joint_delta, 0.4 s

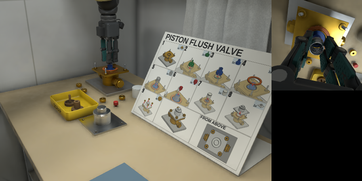R joints 116 -16 34 58 -26 -62 42, 857 234 128, -1 0 -100, 2 -100 0, 26. Torso joints 597. Camera 332 -757 437, 51 77 -38, 83 -55 0

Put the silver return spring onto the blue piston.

R495499496501499507500492
